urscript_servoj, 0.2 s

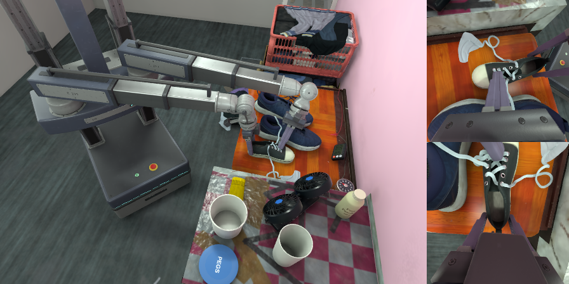R joints -49 177 155 -1 -78 5, 570 414 33, 15 14 -98, 69 -72 0, 49. L joints 39 156 153 30 -99 92, 644 504 62, 19 -49 -85, -79 -59 16, 0. Torso joints 356. Camera 1034 -57 912, -52 31 -80, 53 85 -1
servoj([-0.8488, 0.177, 0.155, -0.0207, -1.3596, 0.0878]) # right
rq_move(100) # right
servoj([0.6869, 0.156, 0.153, 0.5290, -1.7340, 1.6119]) # left
rq_move(255) # left
set_torso([0.356])

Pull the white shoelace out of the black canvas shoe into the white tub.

servoj([-0.8482, 0.177, 0.155, -0.0183, -1.3620, 0.0876]) # right
rq_move(131) # right
servoj([0.6900, 0.156, 0.154, 0.5351, -1.7382, 1.6110]) # left
rq_move(254) # left
